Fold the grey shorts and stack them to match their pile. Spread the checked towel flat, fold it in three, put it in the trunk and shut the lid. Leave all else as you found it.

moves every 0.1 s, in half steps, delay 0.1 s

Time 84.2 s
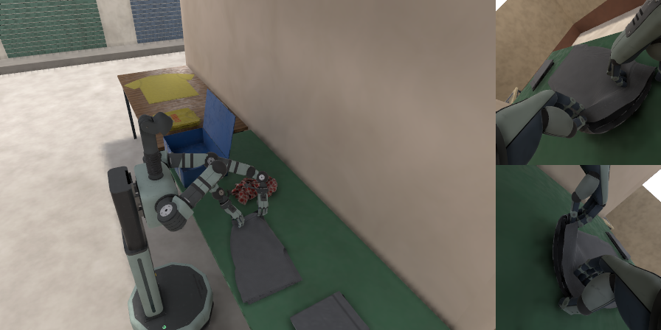C537 R493834557509600500581493441044t513511605i518568605m503568605r489567602e469733544 L524822563492600498483501598000t512458601i516447607m502453604r489457602e456758597

Rt500500499 Lt503483490
Lt502482490m502508497
Lr500501500
Li491517493
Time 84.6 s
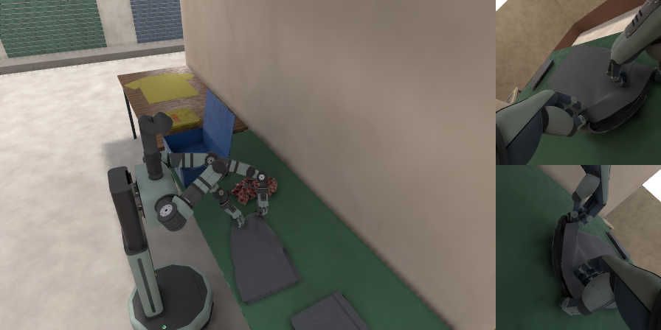C537 R493834557509600500581493441044t513511604i518568605m503568605r489567602e469733544 L524822563492600498483501598000t516458601i526452606m503453605r489458602e456758597

Rt500501501r500498500 L496498500m500508496
R499502497t500506500i500497500m500498500r500495500
R500502496t500501500i500499500m500499500r500499500
R502502496t500502500i500496500m500496500r500498500 Lt500481489m501508496r500501500
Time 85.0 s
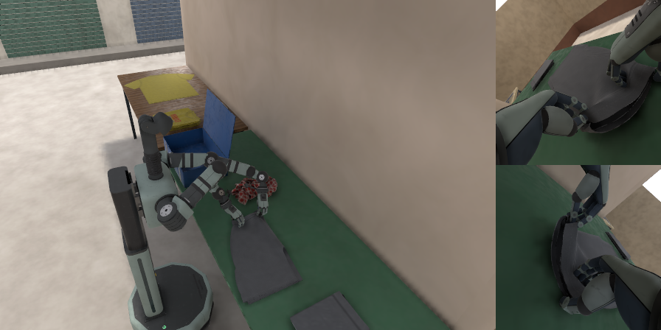C537 R493834557509600500581493441039t513514604i518566605m503567605r489564603e470733544 L524822563492600498483501598000t516458601i526452606m503454605r489459602e456758597

R502502496t500507500i500496500m500498500r500497500e509508495
R502502496t500500501i500499500m500500501r500498500
R502502496t500502500i500497500m500497500r500496500
R502502496t500502500i500496500m500496500
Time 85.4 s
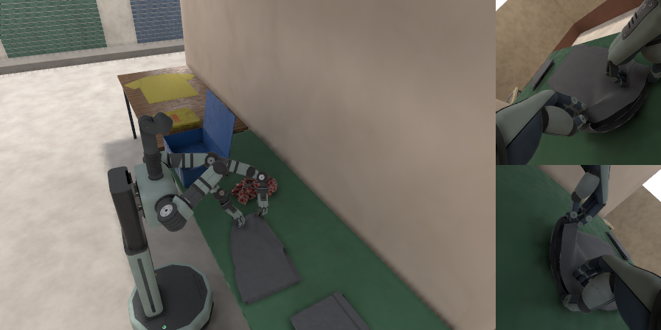C537 R494834556509600500581493441035t513516605i518564605m503564605r489563603e471733543 L524822563492600498483501598000t516458601i526452606m503454605r489459602e456758597

R502502494t500505500i500495500m500496500r500496500
R502502494i500495500m500496501
R502502496t500505500i500495500m500496501r500496500
R502502496m500496501
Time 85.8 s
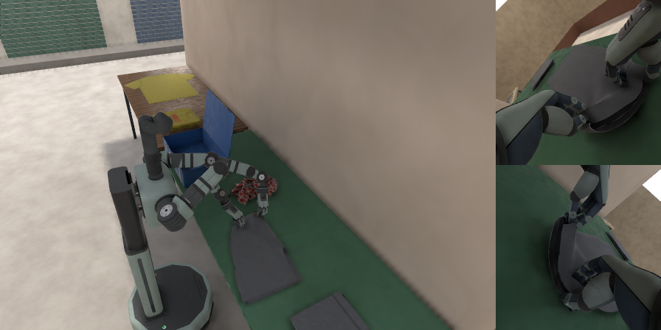C537 R495833555509600500581493441026t513520605i518558605m503559605r489558603e471733542 L524822563492600498483501598000t516458601i526452606m503454605r489460602e456758597

Rt500512497i499494499m500498499r500495500
Rt501522493i499489497m500495498r500495500
Rt502523492i499488496m500494498
Rt501512496i500491497m500496499
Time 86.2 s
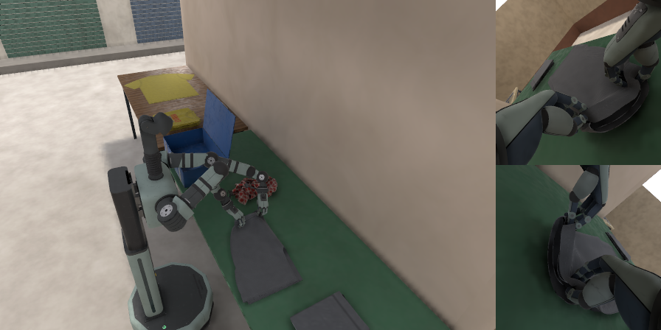C537 R496834555509600500581492441005t514535601i517552604m503554604r489553603e472733542 L524822563492600498483501598000t516458601i526452606m503454605r489460602e456758597

Rt500502500i500495499m500498500r500498499
Rt500499501i500497500m500499501r500497499
Rt500497501i500498500
Rt499497501r500497500
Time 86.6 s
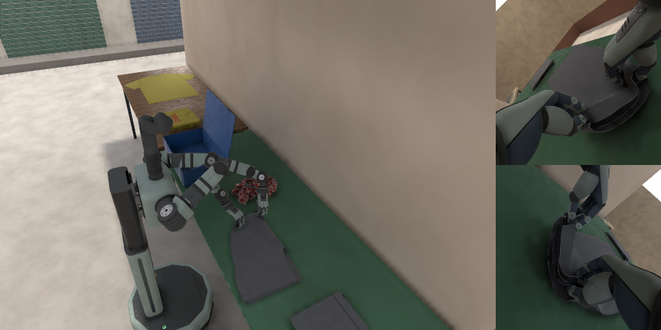C537 R496833555509600500581492441007t514533602i518552605m503554605r489551602e472733542 L524822563492600498483501598000t516458601i526452606m503454605r489460602e456758597

Rt499497501i500499500
Rt499497501
Rm500501500
Rt500498500i500500501
Rt500498500
hold
R499504497t500499501r500501500
Ri500499500m500499501r500502500
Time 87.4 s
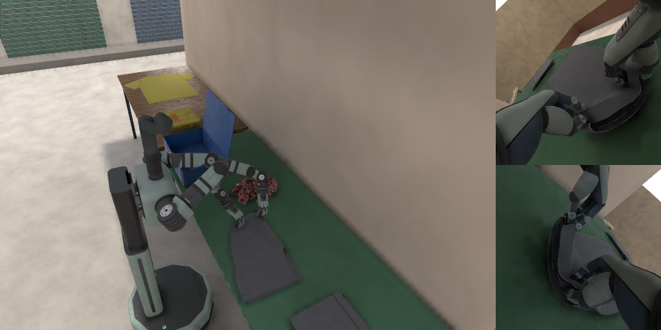C537 R496833555509600500581493441014t513527604i518553606m503554605r489550602e472733542 L524822563492600498483501598000t516458601i526452606m503454605r489460602e456758597

R499504497i500498499m500501500r500501500
R500502496t501510497i500493498m500498500r500497500
Rt502520493i499488496m500495499
R500504496t503527488i499484494m500493498
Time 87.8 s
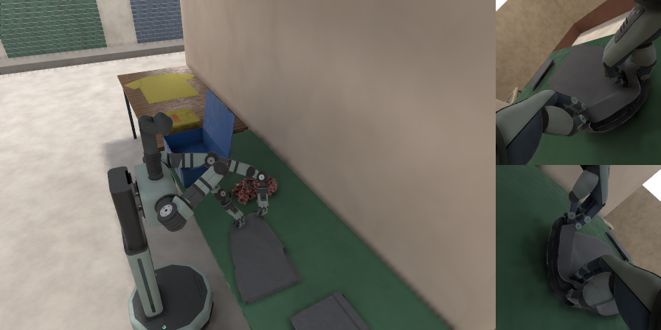C537 R496833555509600500581493441011t513528604i518551605m504553604r489550602e472733542 L524822563492600498483501598000t516458601i526452606m503454605r489460602e456758597

R499504497i499485494m500494498r500498500
R499502497i499484494m500494498r500498500
R499502497t502522489r500498500
Ri499483493m500494497r501497500
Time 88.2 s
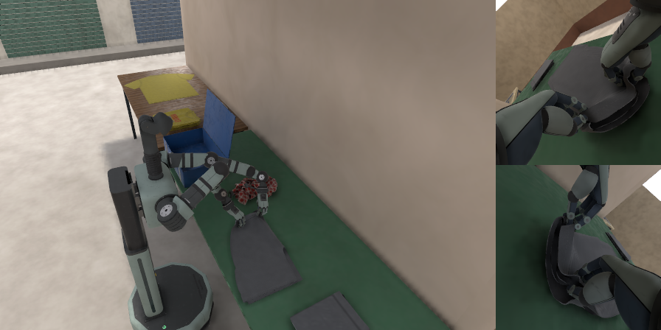C537 R497833554509600500581493441003t513534603i517548605m503550604r489547603e472733541 L524822563492600498483501598000t516458601i526452606m503454605r489460602e456758597

R499504497t503523488m501493498
Rt503524488i499483493
Rr500498499
Rr500498499
Rt502525487i497483493m500493497r500497499
hold
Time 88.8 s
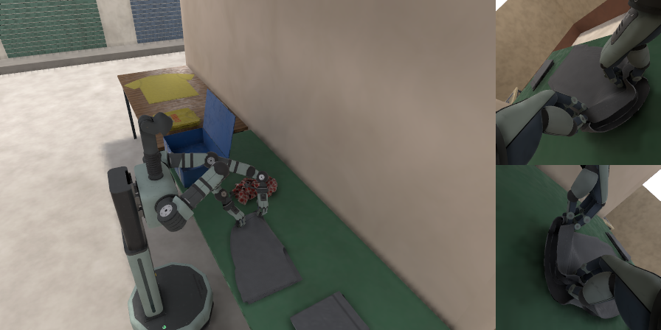C537 R497833554509600500581493441002t515533603i520547605m504549604r490545602e472733541 L524822563492600498483501598000t516458601i526452606m503454605r489460602e456758597

R496504498
Ri502482492
Rt504526487
R494502498
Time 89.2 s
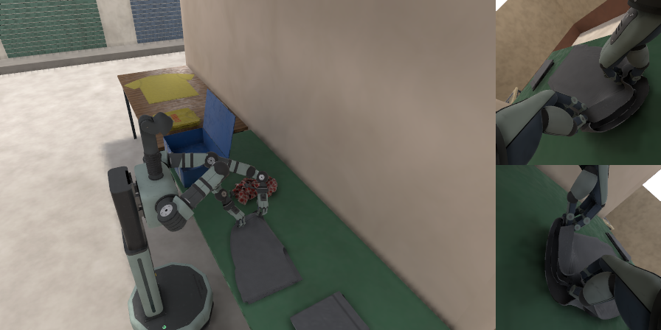C537 R497833554509600500581493441002t514533603i517547606m504548604r489544602e472733541 L524822563492600498483501598000t516458601i526452606m503454605r489460602e456758597

R496498498m500493497
R497490501
R496482498
R497476497 L496496500
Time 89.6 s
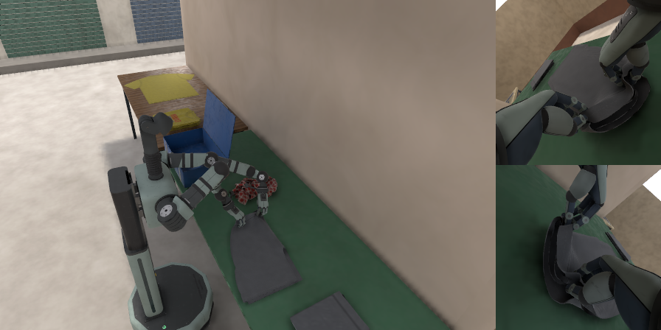C537 R497832554509600500581493441002t515533603i520547606m504548605r489543602e472731540 L524822563492600498483501598000t516458601i526452606m503454605r489460602e456758597

R497474497
R496474498 L496496498
R496474498 L497496501
R497478497
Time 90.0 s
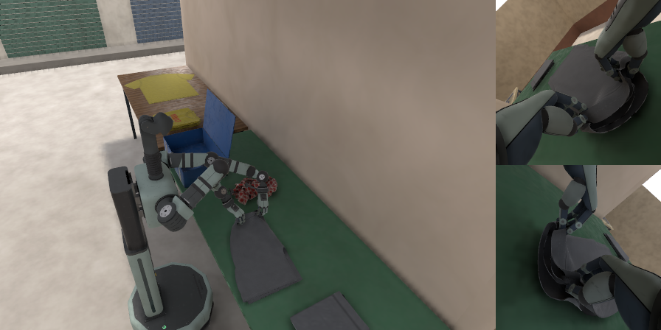C537 R496828554509600500581493441002t515533603i520547606m504548605r489543602e472728539 L525822563492600498483501598000t516458601i526452606m503454605r489460602e456758597

R497482497
R498488499
hold
hold
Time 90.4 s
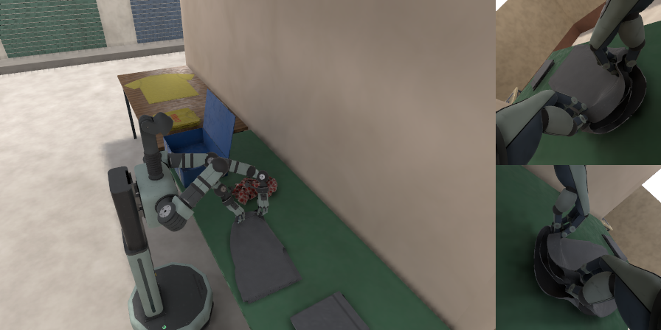C537 R496824553509600500581493441002t515533603i520547606m504548605r489544602e471725537 L525822563492600498483501598000t516458601i526452606m503454605r489460602e456758597

hold
hold
R496498498501494498500 L496500500
R494498498503488497500 L497504501
R494498498506484496500 L499508502
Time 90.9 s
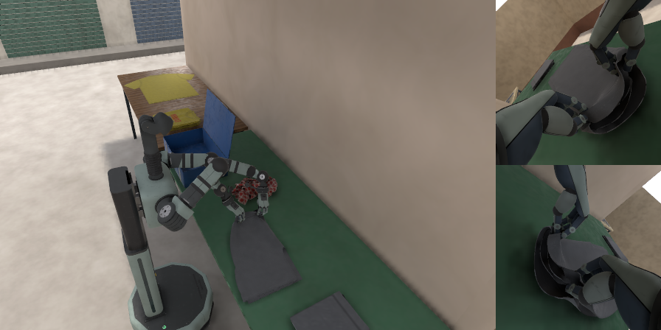C537 R496824553509600501582493444002t515533603i520547606m504548605r489544602e471724537 L525822563492600498483501598000t516458601i526452606m503454605r489460602e456758597

R495500496506480496500 L499508502
R497500497506482496500 L498508504t499488494i491514494m501506497r500498500
R496498498505486498500 L498506506t498501500i492508497m500502499r500495500
R496498500503492499500 L496506505498498499500t497512503i493500499m500497500r500491500
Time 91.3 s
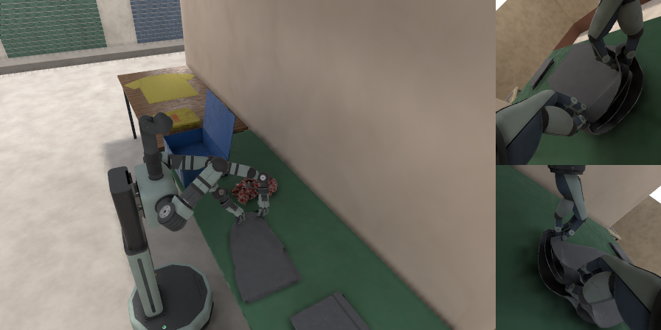C537 R496824553512599507588493454002t516533603i520547606m504548605r490543602e472723536 L526824564491600498483501598000t515457601i524451606m503454605r489459602e456763595

L498504506496498498500i495502498m500499500r500494500
L498502506494498498500t499516503i496500498m500495500r500494500
L496502505t499510502i498500499m500498500r500498500
L495502507496498498500i500495500m500495500r500495500
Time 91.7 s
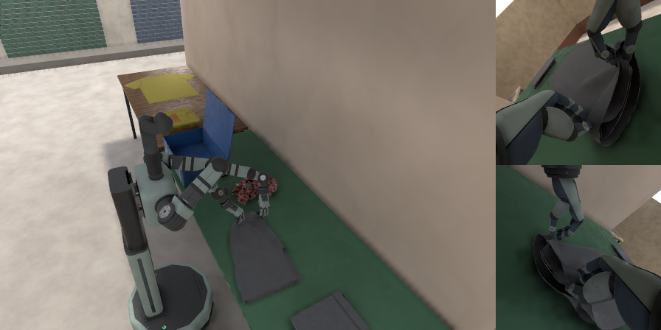C537 R496824553512599507590493456001t516533603i520547606m504548604r490543602e472722535 L526825565492600495481504598010t512473605i517451604m503450605r489450602e456766596

L493502506496498500500t500501500i501497501m500498500r500497500
R498498499 L493502506494498500500t500502499i501494501m500495500r500494500
L493502506t500499499i500499500m500499500r500499500
L492502508496498498500t500503500i500496500m500496500r500496500
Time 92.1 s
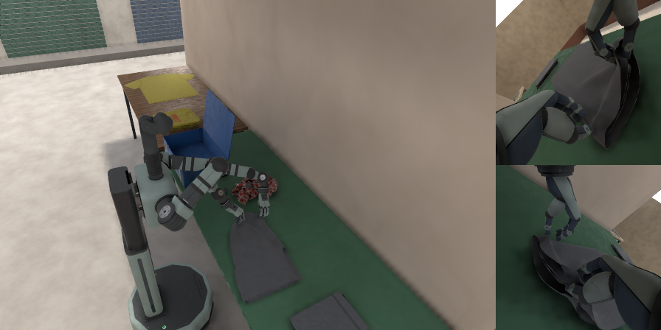C537 R496824553512599507590493456001t516533603i520547606m504548604r490543602e472722535 L526826567493599491480507598017t512475604i518446605m503446605r489445602e455767597

L491502507496498498500t500501500i500499500m500499500r500499500
L491500507496498498500t500505500i500495500m500495500r500495500
L491500507496498498500t500502500i500499500m500499500r500499500
L491500507494498498500t500504500i500496500m500496500r500496500
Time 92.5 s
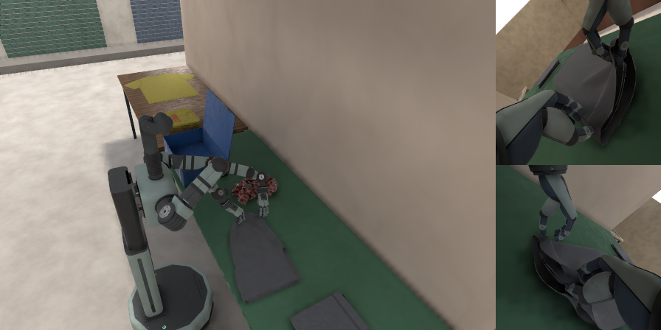C537 R496824553512599507590493456001t516533603i520547606m504548604r490543602e472722535 L526827568494599488479510597023t512479604i518443605m503443605r489442602e455765601

L490500509t500501500i500499500m500499500r500499500
L490500509496498500500t500505500i500495500m500495500r500496500
L490500509496498500500t501501500i500499500m500499500r500499500
L489500506496498498500t501504500i500496500m500496500r500496500
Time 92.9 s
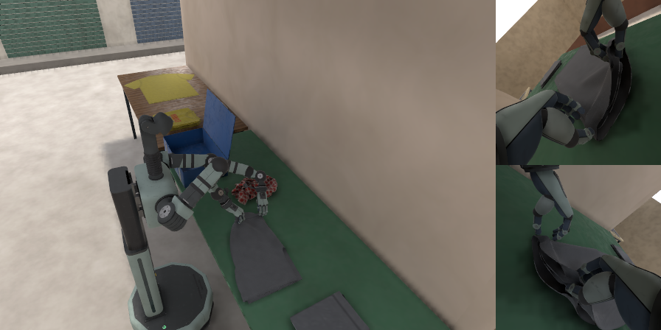C537 R496824553512599507589493456001t516533603i520547606m504548604r490543602e472722535 L525828570494599485478514596030t512482604i518439605m503439605r489439602e454765605

L489498506496498498500t500501500i500499500m500499500r500499500
L488498508496498498500t500505500i500495500m500496500r500495500
L491498507496498498500t500502500i500499500m500499500r500499500
L491498505496500498500t500505500i500496500m500496500r500496500
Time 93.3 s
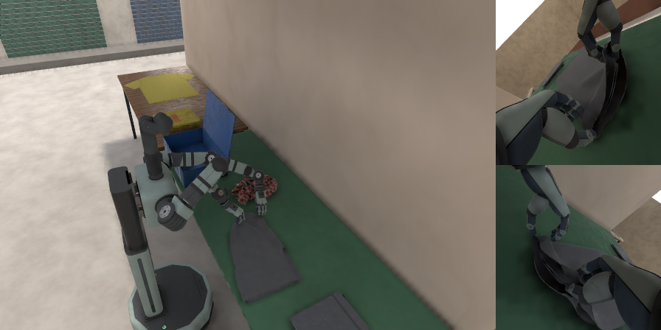C537 R496824553512599507589493456001t516533603i520547606m504548604r490543602e472722535 L523828572496598482476516596036t513485604i518436605m503436605r489436602e454762608

L492498503t500507500i500494500m500494500r500494500
L493498501t500510500i500491500m500490500r500490500
Lt500507500
Li500496500r500496500
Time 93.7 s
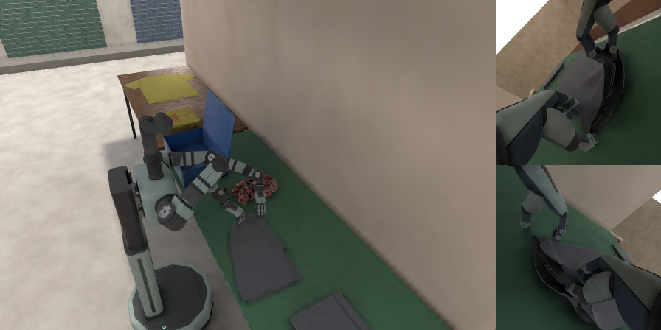C537 R496824553512599507589493456001t516533603i520547606m504548604r490543602e472722535 L523827572496598481477518596053t512493604i518428605m503428605r489427602e453762610

hold
L496500498t500499500i500501500m500501500r500501500
L491504496t500499500i500501500
L488508493t500498500r500502500
L487508495t500496500i500502500
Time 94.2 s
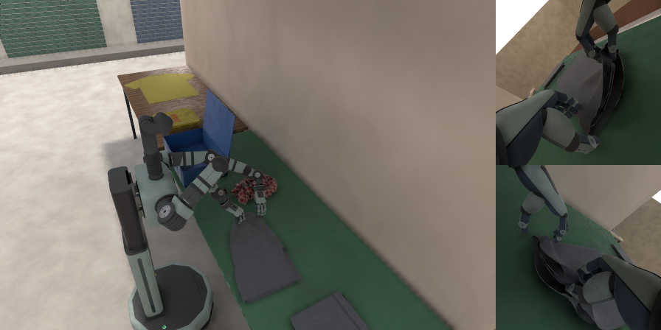C537 R496824553512599507590493456001t516533603i520547606m504548604r490543602e472722535 L522828572496598481477518596054t512494604i518428605m503427605r489427602e453762610

L492510494t500499500m500502500
L495512496t500497500i500502500r500501500
L495512496t500501500
hold
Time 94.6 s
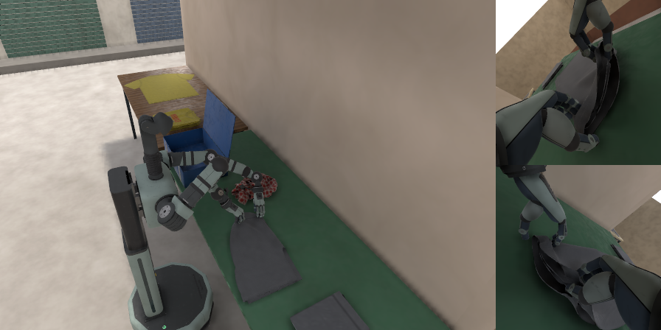C537 R496824553512599507590493456001t516533603i520547606m504548604r490543602e472722535 L521831571496598481477517596049t513491604i518430605m503429605r489428602e453763610

L496502498t500501500
hold
hold
hold
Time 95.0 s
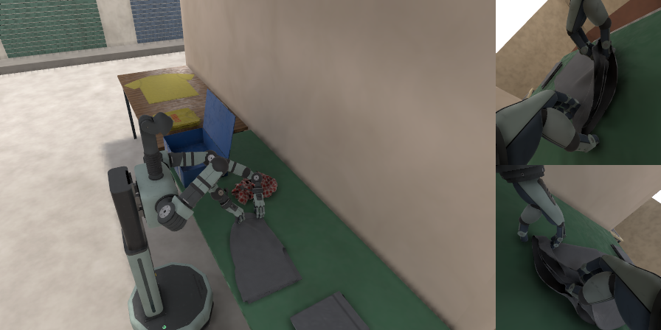C537 R496824553512599507589493456001t516533603i520547606m504548604r490543602e472722535 L521832571496598481477517596050t512492604i518430605m503429605r489429602e453763609

hold
L497498497t500499500r500503500
L498498495t500493500i500504500m500502500r500506500
L498498495t500499500i500501500m500501500r500501500
L498498495t500497500i500504500m500505500r500502500
L496498494t500497500i500502500m500501500r500504500
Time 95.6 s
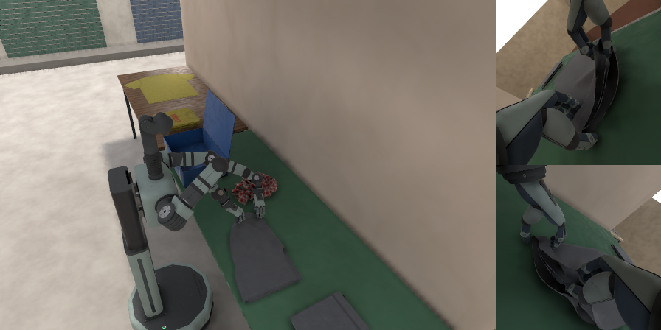C537 R496824553512599507589493456001t516533603i520547606m504548604r490543602e472722535 L521832570496598481477517596045t513489605i518432605m503430605r489432602e453763609

L496500494t501489499i500506500m500503500
L498500495t500498500i500502500m500502500r500502500
L498500495t500498500i500504500m500505500r500503500
L498498495m500505500
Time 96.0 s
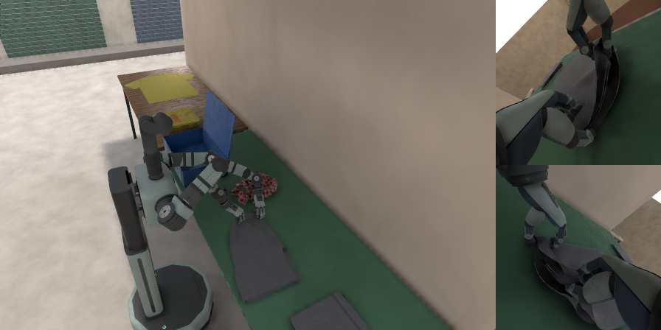C537 R496824553512599507589493456001t516533603i520547606m504548604r490543602e472722535 L521832569496598481477517596035t513482604i518436605m503433605r489436602e454764608

L498498495t500495499i500504499m500501499r500504500
L498500495t501482496i500510498m500504499r500504500
L496500494t502472491i499515496m500507498r500504500
L496500494t502475491i499515496m500508498r500503500
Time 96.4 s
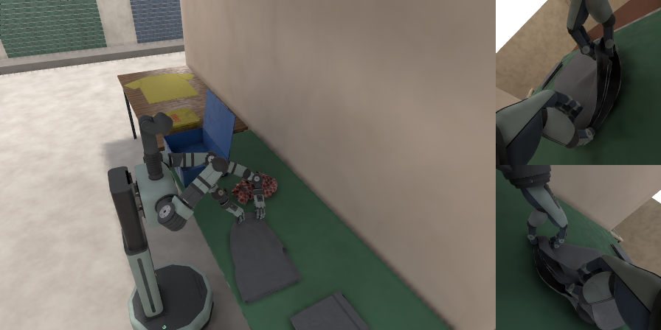C537 R496824553512599507589493456001t516533603i520547606m504548604r490543602e472722535 L522832568496598481477518596021t513474603i518443604m503438604r489440602e454764608

Rr500499500 L498498495t502483493i500513497m500508499r500505500
L498498495t501490496m500506499r500505500
L498500495t501490496i500511497m500505499r500505500
L498500495t501490496i499512496m500505499r500505500
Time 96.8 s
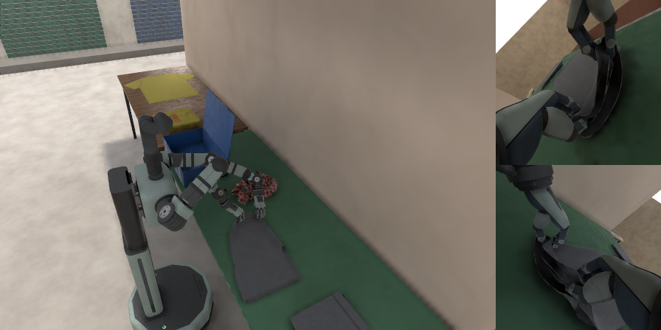C537 R496824553512599507590493456001t516533603i520547606m504548604r489543602e472722535 L522832567496598481477518596001t514461599i518448604m503446603r489446602e454764607

L498500495t500493498i499510497m500503500
L497500497t500496499i499508498r500503500
Lt499500501i500507499r500503500
Lt499503502i500505499m501501500
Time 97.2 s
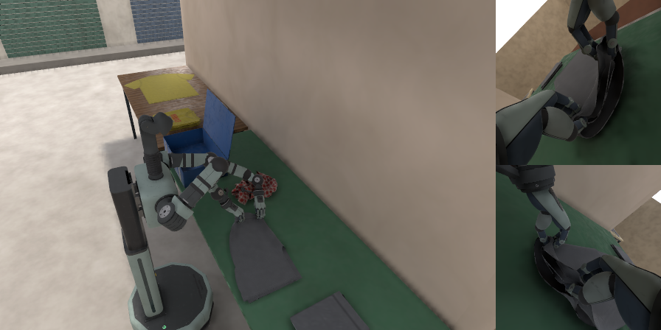C537 R496824553512599507590493456001t516533603i520547606m504548604r489543602e472722535 L522832567496598481477518596001t514461600i517448605m503448604r489450602e454765607

Lt499504502i500503499m500500501
Lt499504502r500502500
Li500501500
Lt499502501
